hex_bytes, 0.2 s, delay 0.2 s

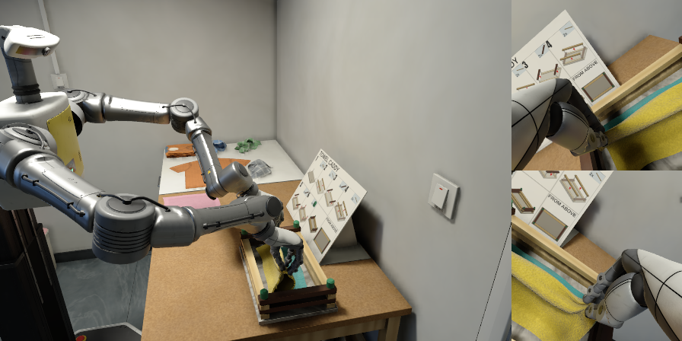R 75 647 823, 4 100 1, 98 -4 19, 0, tips 16 37 135, 28 51 135, 7 55 137, -11 51 132. L 39 648 1020, 4 100 1, -98 4 -20, 0, tips 17 -39 135, 18 -55 136, 7 -55 136, -11 -52 131. Base. Camera 771, -1 39 92, 100 2 0

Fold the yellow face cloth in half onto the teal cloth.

7F87AB7887E27FC801FFF80080080080080080080080080080080080080386E79983B7FE801FFF800800800800800800800800800800800800800800800
